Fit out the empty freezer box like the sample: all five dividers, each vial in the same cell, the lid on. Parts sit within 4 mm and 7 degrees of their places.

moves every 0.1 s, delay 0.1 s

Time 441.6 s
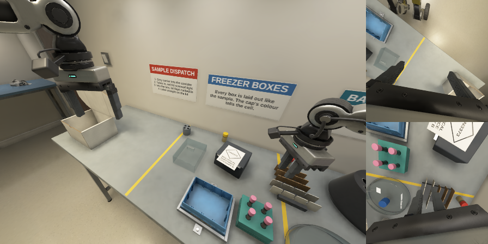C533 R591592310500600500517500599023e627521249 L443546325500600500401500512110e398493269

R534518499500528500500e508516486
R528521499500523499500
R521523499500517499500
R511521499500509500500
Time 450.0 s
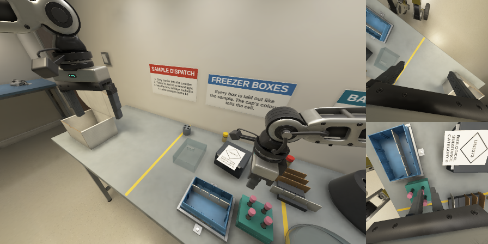C533 R559592302499600500550501586019e619520264 L443546325500600500401500512110e398493269

R566504500e523510455
R561508499
R554512500
R541517500
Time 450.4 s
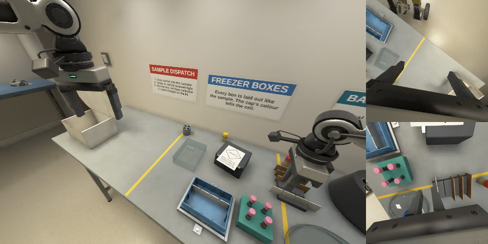C533 R590595302499600500551500586022e630528242 L443546325500600500401500512110e397493269

R527521500
R513521500500501499500
R504517500
R500511500
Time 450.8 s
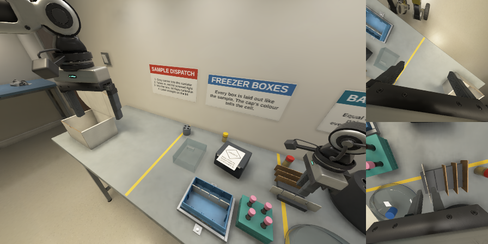C533 R600603302500600499552501586022e631531240 L443546325500600500401500512110e397493269

R500506500
hold
hold
hold
